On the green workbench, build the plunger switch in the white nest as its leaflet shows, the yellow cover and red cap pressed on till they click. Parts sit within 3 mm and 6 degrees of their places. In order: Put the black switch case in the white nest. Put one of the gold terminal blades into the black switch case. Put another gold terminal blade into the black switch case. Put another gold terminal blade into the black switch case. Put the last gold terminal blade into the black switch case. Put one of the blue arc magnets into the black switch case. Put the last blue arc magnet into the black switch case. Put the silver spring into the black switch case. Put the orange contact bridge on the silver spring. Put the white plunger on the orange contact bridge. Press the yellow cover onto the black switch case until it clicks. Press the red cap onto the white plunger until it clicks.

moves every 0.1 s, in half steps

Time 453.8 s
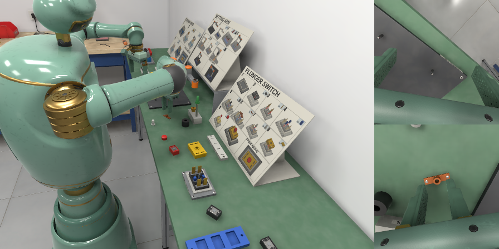C534 R484651500500600500430500571029e492581430 L441632555500600500431500572110e370580567

R500536500
R500522500
R500510500
R500504500
hold
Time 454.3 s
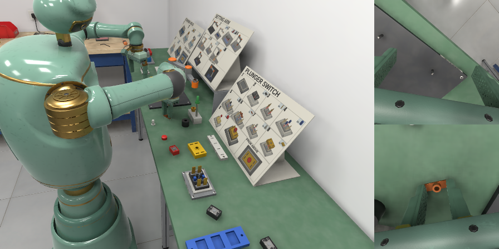C534 R484658501500600500429500571029e491585431 L441632555500600500431500572110e370580567

hold
R498498499500500500471
hold
hold
hold
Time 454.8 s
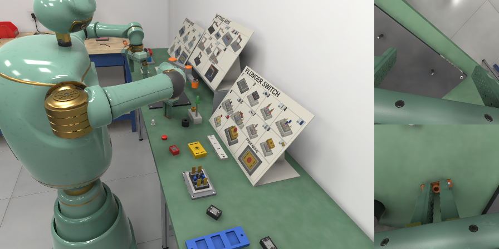C534 R484658501500600500429500571011e491585431 L441632555500600500431500572110e370580567

R499496497
R501476494500502500500
R505456487500506500500
R513450462500508500500
R522452435500510500500
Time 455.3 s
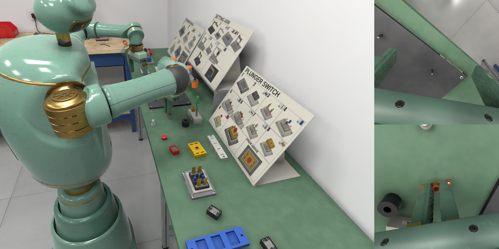C534 R485651497501600501432500573011e495579426 L441632555500600500431500572110e370580567

R528458418499512502500
R531466408497512501500
R531474403497510501500
R531480403497510501500
R532484402497512501500
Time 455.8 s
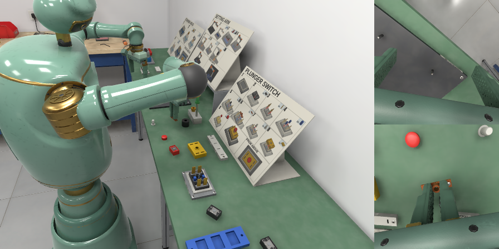C534 R494641470501600501441500581011e506569403 L441632555500600500431500572110e370580567

R532486402497512501500
R532488402497512501500
R532488402498512499500
R532492400498512499500
R533494403497510501500
